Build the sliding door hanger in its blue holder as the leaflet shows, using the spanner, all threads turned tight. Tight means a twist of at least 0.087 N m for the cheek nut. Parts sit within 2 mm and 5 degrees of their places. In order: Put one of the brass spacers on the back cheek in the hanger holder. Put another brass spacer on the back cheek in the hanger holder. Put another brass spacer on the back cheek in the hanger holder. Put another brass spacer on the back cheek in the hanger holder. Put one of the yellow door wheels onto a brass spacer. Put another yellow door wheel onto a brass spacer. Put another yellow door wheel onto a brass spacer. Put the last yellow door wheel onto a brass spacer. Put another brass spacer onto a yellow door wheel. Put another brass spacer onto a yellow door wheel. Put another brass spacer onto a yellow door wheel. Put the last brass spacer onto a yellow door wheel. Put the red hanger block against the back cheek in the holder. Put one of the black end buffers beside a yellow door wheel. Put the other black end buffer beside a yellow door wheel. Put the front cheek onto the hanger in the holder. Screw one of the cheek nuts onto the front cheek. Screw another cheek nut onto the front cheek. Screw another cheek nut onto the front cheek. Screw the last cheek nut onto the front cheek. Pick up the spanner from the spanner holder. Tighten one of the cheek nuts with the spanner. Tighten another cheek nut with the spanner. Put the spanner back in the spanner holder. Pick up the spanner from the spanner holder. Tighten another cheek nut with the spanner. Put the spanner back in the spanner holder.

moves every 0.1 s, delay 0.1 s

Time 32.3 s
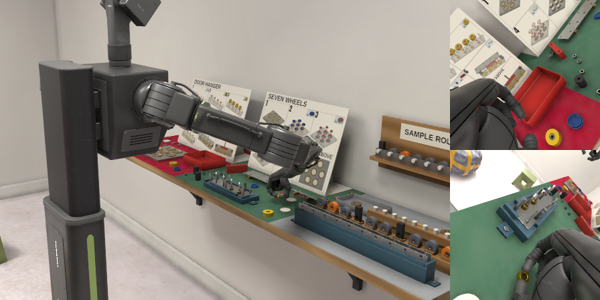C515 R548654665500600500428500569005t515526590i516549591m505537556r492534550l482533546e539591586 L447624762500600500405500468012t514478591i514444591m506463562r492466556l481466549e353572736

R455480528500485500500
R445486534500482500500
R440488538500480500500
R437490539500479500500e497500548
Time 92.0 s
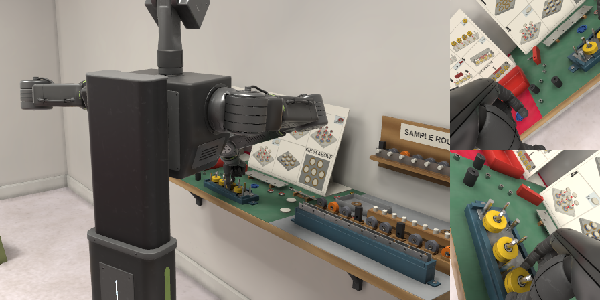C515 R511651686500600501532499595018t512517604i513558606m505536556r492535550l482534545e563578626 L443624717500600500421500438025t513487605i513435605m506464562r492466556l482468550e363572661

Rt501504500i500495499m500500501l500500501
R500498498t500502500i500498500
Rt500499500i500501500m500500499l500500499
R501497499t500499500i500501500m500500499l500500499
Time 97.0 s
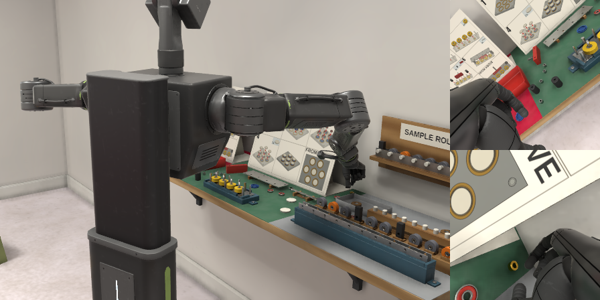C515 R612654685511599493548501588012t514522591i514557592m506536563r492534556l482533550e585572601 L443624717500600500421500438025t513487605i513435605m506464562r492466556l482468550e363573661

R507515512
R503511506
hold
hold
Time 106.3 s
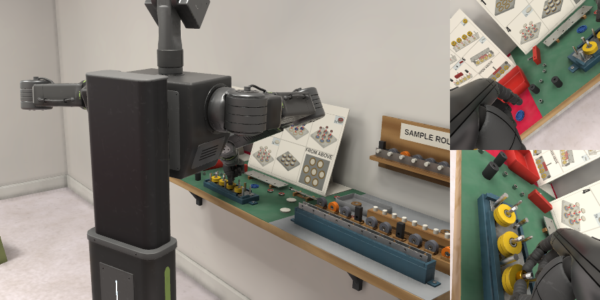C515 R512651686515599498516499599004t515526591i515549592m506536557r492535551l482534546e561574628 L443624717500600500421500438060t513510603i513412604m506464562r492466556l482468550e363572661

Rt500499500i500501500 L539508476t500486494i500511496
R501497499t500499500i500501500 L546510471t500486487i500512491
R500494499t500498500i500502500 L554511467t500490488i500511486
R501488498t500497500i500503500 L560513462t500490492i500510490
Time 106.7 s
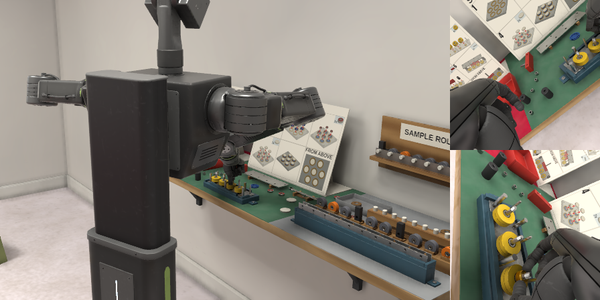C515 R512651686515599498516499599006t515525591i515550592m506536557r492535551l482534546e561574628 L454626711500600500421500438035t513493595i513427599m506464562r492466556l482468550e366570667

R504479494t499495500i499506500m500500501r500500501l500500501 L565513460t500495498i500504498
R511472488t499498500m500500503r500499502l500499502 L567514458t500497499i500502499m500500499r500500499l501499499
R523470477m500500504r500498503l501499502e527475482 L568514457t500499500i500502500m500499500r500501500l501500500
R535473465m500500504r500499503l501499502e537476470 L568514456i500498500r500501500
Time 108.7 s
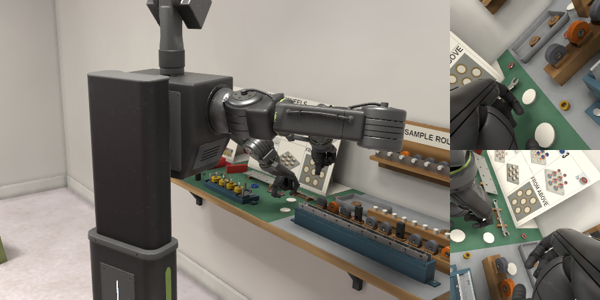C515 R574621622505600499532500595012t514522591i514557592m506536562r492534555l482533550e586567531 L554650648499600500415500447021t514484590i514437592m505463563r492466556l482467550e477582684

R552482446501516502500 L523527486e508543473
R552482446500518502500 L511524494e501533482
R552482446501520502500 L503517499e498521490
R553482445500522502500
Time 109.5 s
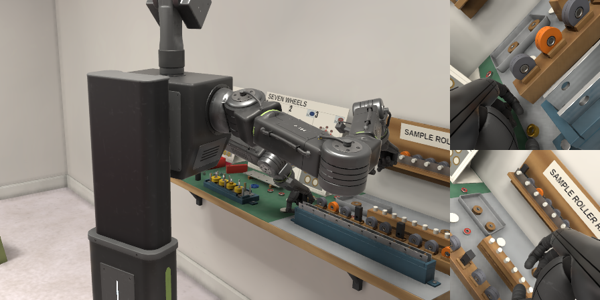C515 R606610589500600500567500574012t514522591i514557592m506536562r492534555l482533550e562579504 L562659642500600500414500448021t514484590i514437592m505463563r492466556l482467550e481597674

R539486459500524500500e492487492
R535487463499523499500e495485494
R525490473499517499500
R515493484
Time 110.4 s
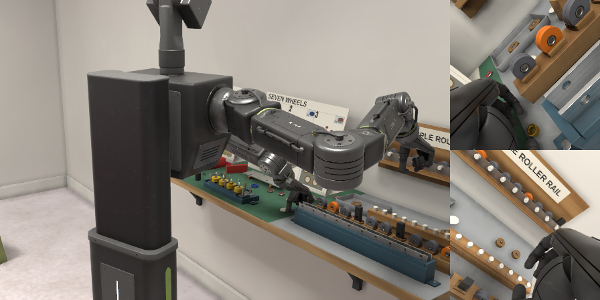C515 R621605574500600500586500551012t514522591i514557592m506536562r492534555l482533550e558575501 L562659643500600500414500448021t514484590i514437592m505463563r492466556l482467550e481597674

hold
R498499500
hold
hold
R498499500
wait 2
L499504500t500495500i500505500
L499509500500501500500e498511496
L499511500i500505500e496515494
L499509500t500498500i501505500e496515494
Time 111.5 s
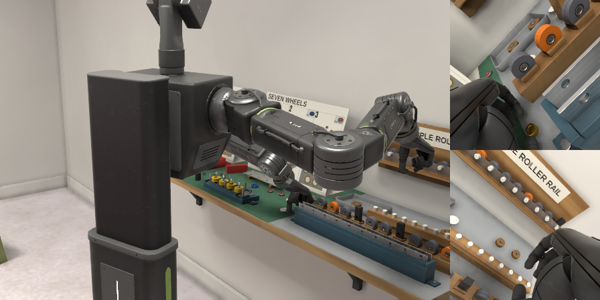C515 R620605574500600500586500551012t514522591i514557592m506536562r492534555l482533550e558575501 L562660643500600500414500448016t514481590i514441592m505463563r492466556l482467550e481598673

Li501505500e497511496
Lt501498500i501505500
L498501500t500497500i500505500
Lt500496500i500505500
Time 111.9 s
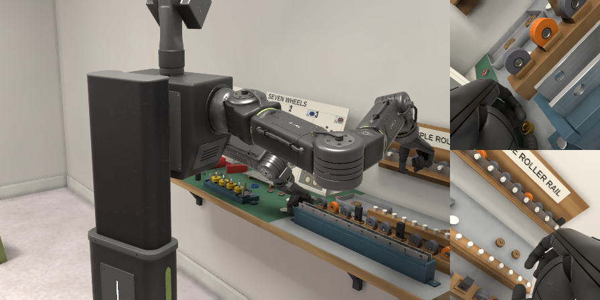C515 R620605574500600500586500551012t514522591i514557592m506536562r492534555l482533550e558576501 L563662643500600500414500449011t514478590i515446591m505463563r492466556l482467550e480602672

Lt500496500i500505500
Li500504501
Lt500501500i500501500
Lt500499499i500502499m500500498r500500498l500500499
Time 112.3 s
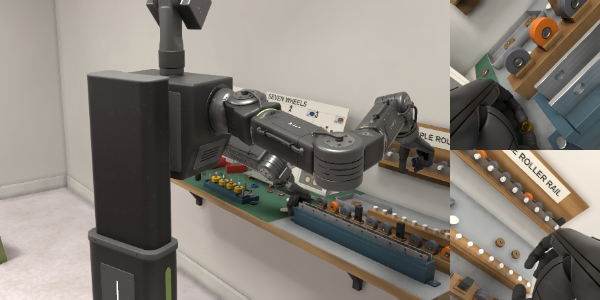C515 R620605574500600500586500551012t514522591i514557592m506536562r492534555l482533550e558576501 L562662643500600500414500449005t514475591i515451592m505464563r492466556l482467550e480602672

Lt500498498m500500497l500500498
Lt501496499i501503499r500500497
Lm500500497l500500498
L498497500r500500498l500500498
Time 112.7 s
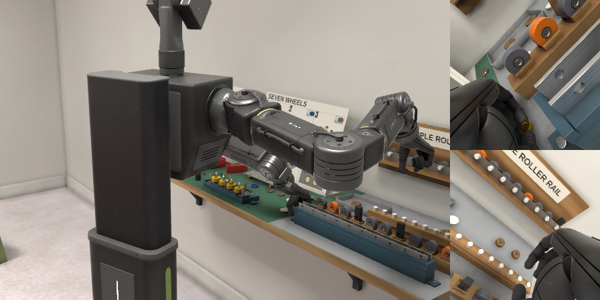C515 R620605574500600500586500551012t514522591i514557592m506536562r492534555l482533550e558576501 L562662643500600500414500449004t514474590i515451591m505463560r492466554l482467549e480602672

L498493500i500504499m500500497r500500498e498503499
L494487503r500500498l500500498e492505503
L489483507500501500500e488501510
L480482514500503500500e483493520
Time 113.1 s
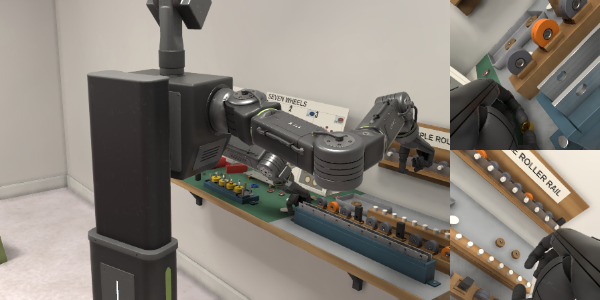C515 R620605574500600500586500551012t514522591i514557592m506536562r492534555l482533550e558575501 L562661643500600500414500449004t515474591i515452592m505463557r492466551l482467546e479602673

L472483520500505500500t500496498r499499499l500499499e476487528
L464483526500506500500e467485534
L458483530500507500500e459485536
L452482535500508500500e450483537
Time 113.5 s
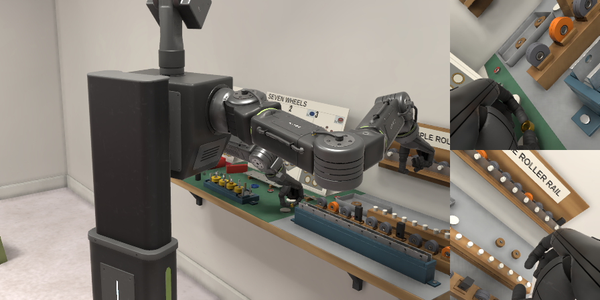C515 R620605574500600500586500551012t514522591i514557592m506536562r492534555l482533550e558575501 L555656648500600500412500452004t515474590i515452592m505463556r491465550l482466545e472600680

L447481538500508500500e443480537
L444480540500509500500e438477534
L443481540500509501500e433480529
L444481540500509501500
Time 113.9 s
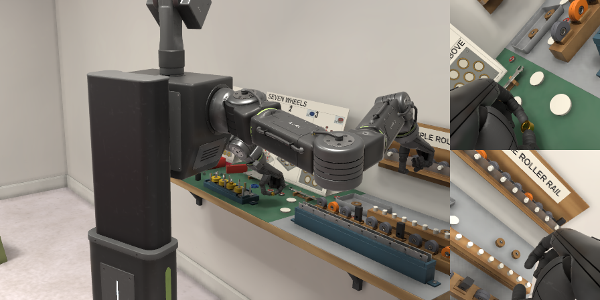C515 R620605574500600500586500551012t514522591i514557592m506536562r492534555l482533550e558576501 L541650659501600500408501460004t514474590i515452592m505463556r491465550l482466545e456595692

L447482538499509501500
L452485534499508500500
L460490528500506500500
L471498520500504500500
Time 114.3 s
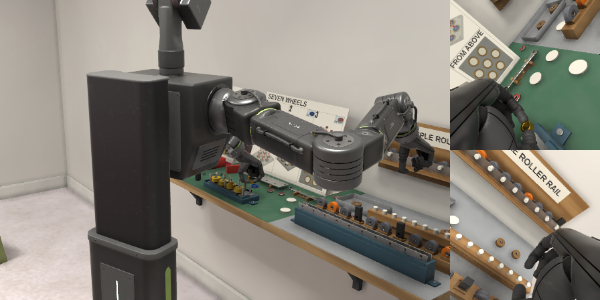C515 R620605574500600500586500551012t514522591i514557592m506536562r492534555l482533550e558576501 L525645671500600500405500469004t514474590i515452592m505463556r491465550l482466545e436589698

L482505513500503501500
L490507506
hold
hold
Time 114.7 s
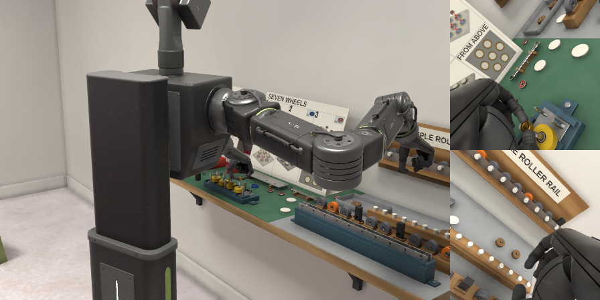C515 R620605574500600500586500551012t514522591i514557592m506536562r492534555l482533550e558576501 L518645677500600500404500472004t514474590i515452592m505463556r491465550l482466545e427587699

hold
hold
L499501500501500498500t500497500i501504498m500499499
L498502500501500496500
L498504500
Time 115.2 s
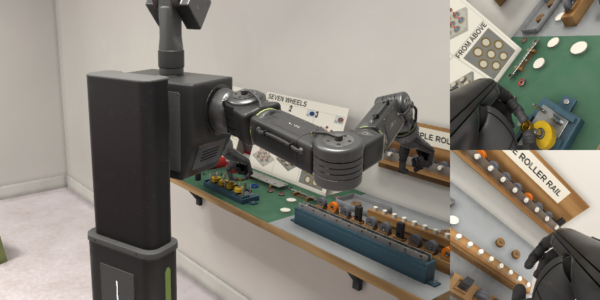C515 R620605574500600500586500551012t514522591i514557592m506536562r492534555l482533550e558576501 L518646677500600500404500473004t514474590i515452592m505463556r491465550l482466545e426587699

L498505500
L499508499
L499510500
L499511500
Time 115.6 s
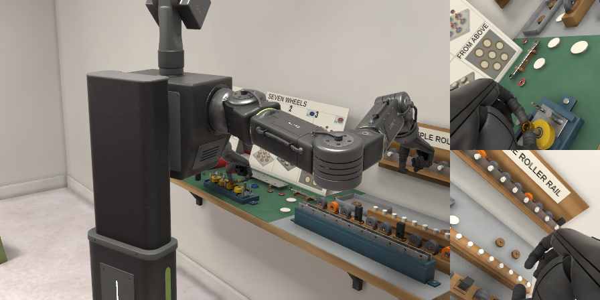C515 R620605574500600500586500551012t514522591i514557592m506536562r492534555l482533550e558576501 L518647677503600501404503473005t514475591i516452592m505462555r491465550l482466545e425588699

L499510500
L499507500
L499504499
hold
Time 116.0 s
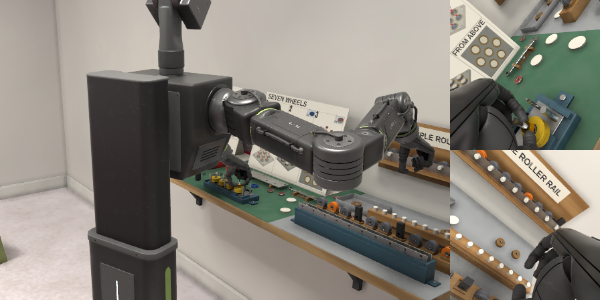C515 R620605574500600500586500551012t514522591i514557592m506536562r492534555l482533550e558576501 L518651677503600501404503473005t514475591i516452592m505462555r491465550l482466545e425590698

hold
hold
L499499500t501497499i500503499
L499498500t500499500i500501500
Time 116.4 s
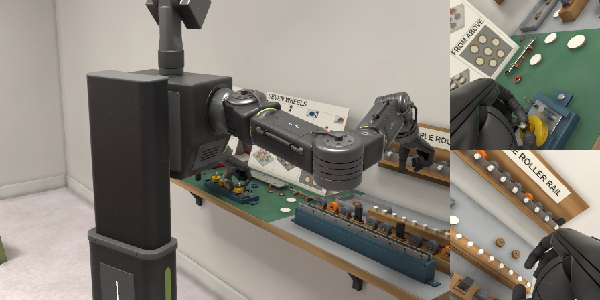C515 R620605574500600500586500551012t514522591i514557592m506536562r492534555l482533550e558576501 L518651677503600501404503473005t514475591i516452592m505462555r491465550l482466545e425591698

Lt500501500i500499500
Lt500501500i500499500
L499495500t500502500i500498500
L498490500t500503500i500497500
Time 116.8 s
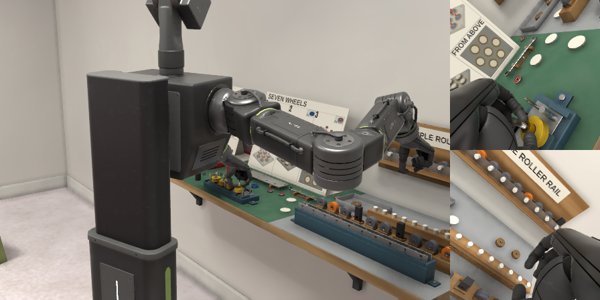C515 R620605574500600500586500551012t514522591i514557592m506536562r492534555l482533550e558576501 L518651677503600501404503473007t514476591i515451592m505462555r491465550l482466545e425591698

L499482500500500501500t499505499i499493499m500500501r500500501l500500501e502487504
L499474499500500502500t500502499m500501504r500501502l501501502e502481506
L499469500499500503500t500500499m500500505r501502503l500501503
L499467499t501498500m500500504l500501503
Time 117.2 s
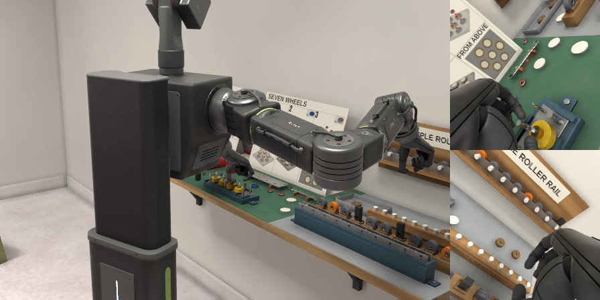C515 R620605574500600500586500551012t514522591i514557592m506536562r492534555l482533550e558576501 L518645677502600501404502473014t514480591i515444591m505463558r491466551l482466546e425588699

L499471500m500500503r500501502l501501502
L499478500r500500502l501500502
L498486500
Lm500500501l500500501
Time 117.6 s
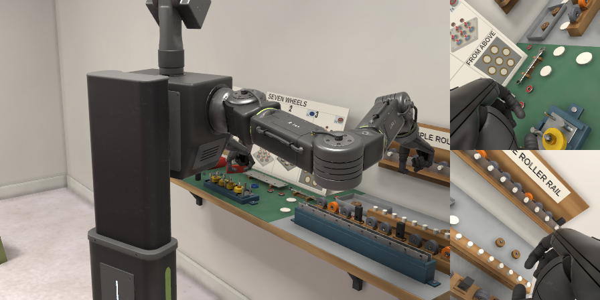C515 R620605574500600500586500551012t514522591i514557592m506536562r492534555l482533550e558575501 L518637677500600500404500473012t514478591i514443591m505463562r492467554l482467549e426582700

Lr500499501
hold
hold
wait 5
B501502499
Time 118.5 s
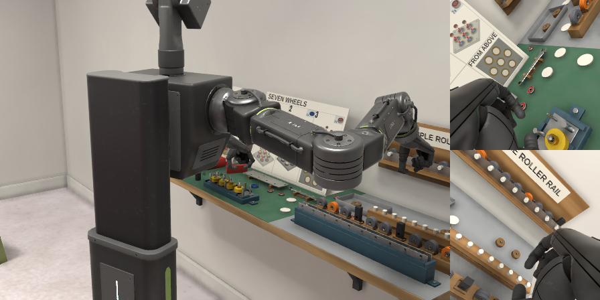C515 R620605574500600500586500551012t514522591i514557592m506536562r492534555l482533550e558575501 L518636677500600500404500473012t515478591i514443591m505463562r492466555l482467550e426581700

B502508496
B505517492
L497500502500500500500 B508526488
B511535484
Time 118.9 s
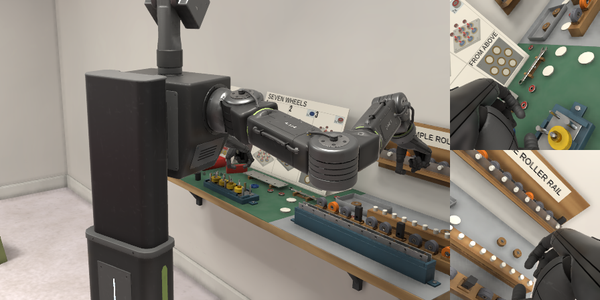C515 R618606574500600500587500549012t514522591i514557592m506536562r492534555l482533550e555575502 L517636679500600500403500474012t515478591i514443591m505463562r492466555l482467550e425581703

B513544480
B515551477
B517557474
B519561472
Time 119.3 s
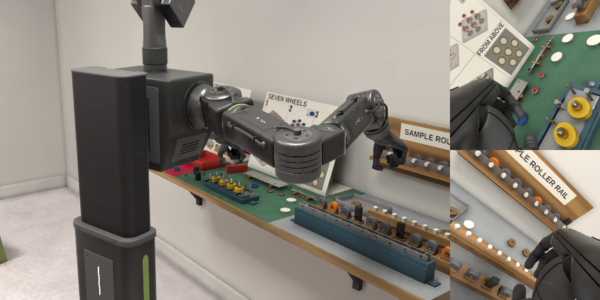C515 R605605581500600500590500544012t514522591i514557592m506536562r492534555l482533550e540575512 L510636692500600500402500480012t515478591i514443591m505463562r492466555l482467550e420581719

B521565470
B522568468
B522571467
L499499500 B522571468
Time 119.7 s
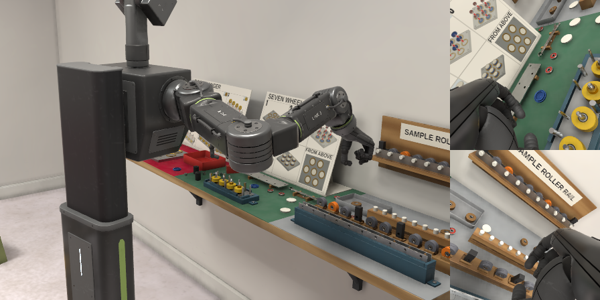C515 R587605591500600500593500536012t514522591i514557592m506536562r492534555l482533550e517575527 L503636710500600500401500489012t515478591i514443591m505463562r492466555l482467550e416581744

B522570468
B521567469
B520563470
B518559473
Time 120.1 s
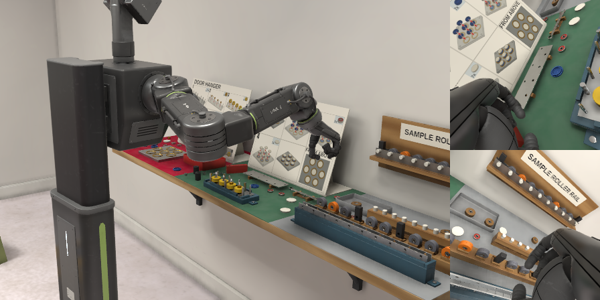C515 R569605604500600499596500528012t514522591i514557592m506536562r492534555l482533550e494575547 L496636730500600500400500498012t515478591i514443591m505463562r492466555l482467550e413581772

B516553476
B514547479
B512539482
B509531486
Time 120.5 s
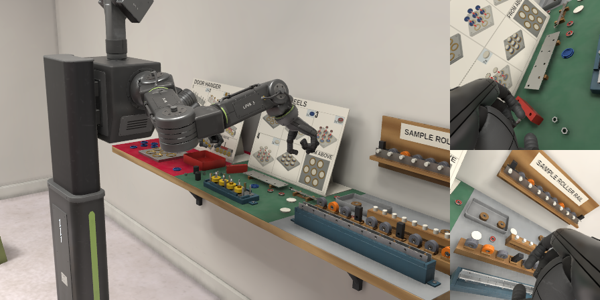C515 R557605615500600499598500521012t514522591i514557592m506536562r492534555l482533550e477575563 L492636745500600500400500504012t515478591i514443591m505463562r492466555l482467550e413581793

B506521490
B504512494
hold
hold
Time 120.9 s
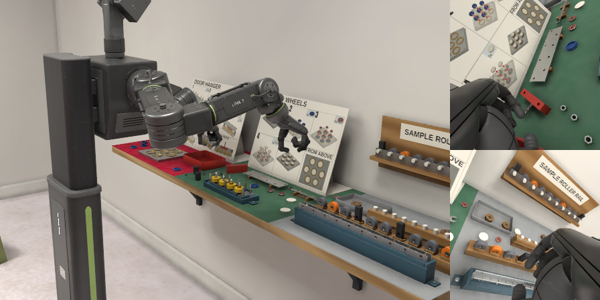C515 R553605619500600499598500519012t514522591i514557592m506536562r492534555l482533550e470575570 L491636751500600500400500507012t515478591i514443591m505463562r492466555l482467550e413581803

hold
hold
hold
L493499514500497500500t500503500i500497500
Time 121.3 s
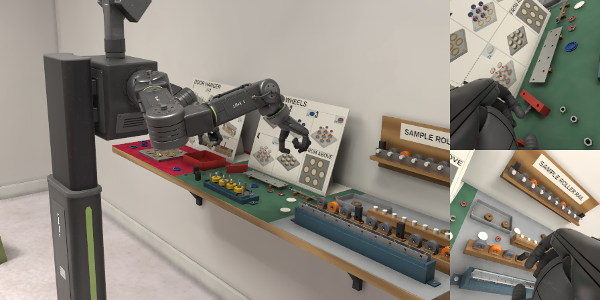C515 R553605618500600500598500519012t514522591i514557592m506536562r492534555l482533550e470575571 L492636750500600500400500507012t515478591i514443591m505463562r492466555l482467550e413581803

L488499527500495500500t499506500i499494500
L482498538500493500500
L479498546500491500500
L475498554500489500500
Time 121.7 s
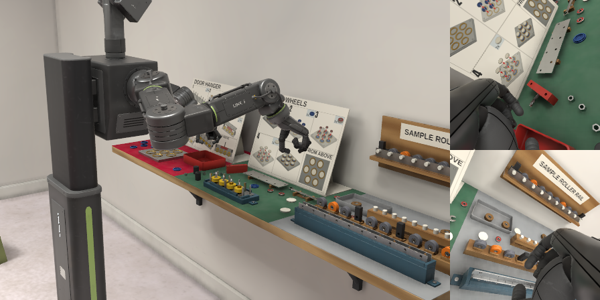C515 R553605618500600500598500519012t514522591i514557592m506536562r492534555l482533550e470575570 L489636758500600500400500502020t514483591i514438591m505463562r492466555l482467550e408580804

L473498561500488500500
L471497566500487500500e449487503
L470497568500487500500e449485501
L469497569500486500500e453487498
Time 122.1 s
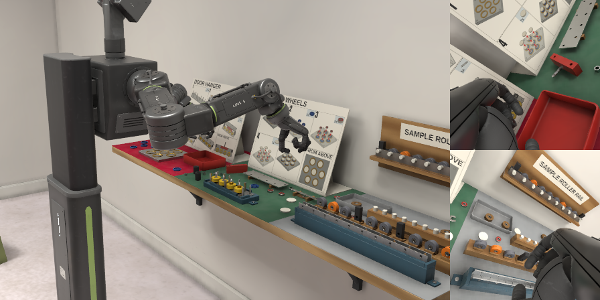C515 R553605618500600500598500519012t514522591i514557592m506536562r492534555l482533550e470575571 L481635776500600500401500490021t514484591i514437591m505463562r492466555l482467550e393578807

L469497570500486500500e457488496
L469497570500486500500e461489495
L470497570501486500500
L470497570501486500500
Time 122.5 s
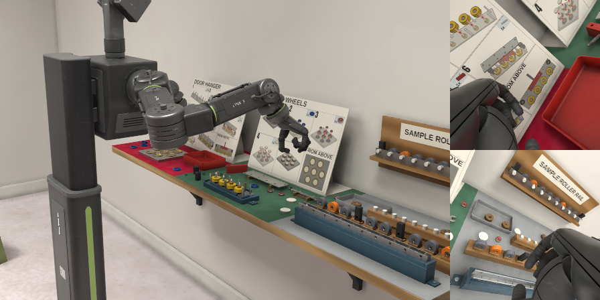C515 R553605618500600500598500519012t514522591i514557592m506536562r492534555l482533550e470575571 L473634797500600499403500475021t514484591i514437591m505463562r492466555l482467550e379574806

L470497569501486500500
L469497569500487500500
L469497569500486500500
L469497570501486500500
